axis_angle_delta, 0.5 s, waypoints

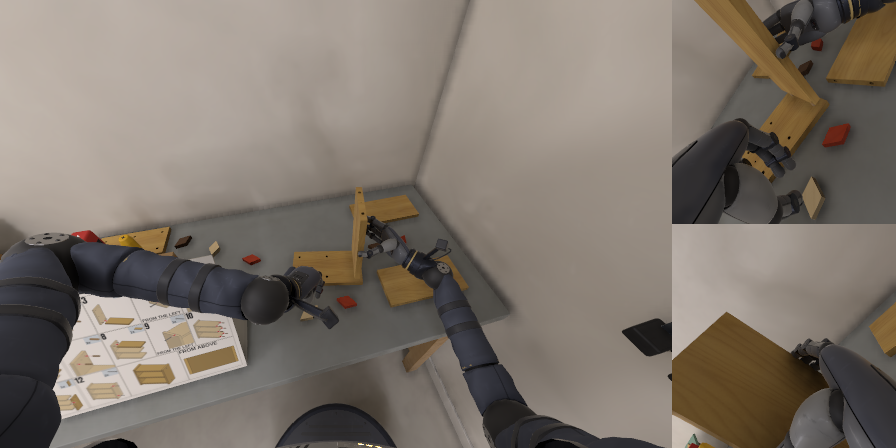R 551 -64 171, -3 99 11, 100 3 1, 96, tips 15 -10 121, 20 119 116, 3 119 116, -13 119 115, -28 112 97. L 393 60 121, 0 0 -100, -94 35 0, 21, tips 15 -29 124, 24 -65 125, 6 -65 125, -10 -40 66, -21 -39 60. Base. Head 0 47. Camera 130 0 673, 68 0 -73, 0 -100 0

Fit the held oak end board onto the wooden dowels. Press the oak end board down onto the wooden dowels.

right position: -0.1 0.0 -0.6; rotation: 0.71 -0.71 0.00 0.7; thumb: 0.2 2.5 0.3; index: 0.0 -1.4 0.5; middle: 0.1 -0.5 0.2; ring: 0.0 -0.4 0.2; little: 0.0 0.1 -0.1
left position: 0.0 0.0 0.0; gripper: 2.2; thumb: 0.0 0.0 0.0; index: 0.0 0.0 0.0; middle: 0.0 0.0 0.0; ring: 0.0 0.0 0.0; little: 0.1 0.0 0.0
base: 0.0 0.0 0.0
head: -0.1 0.0
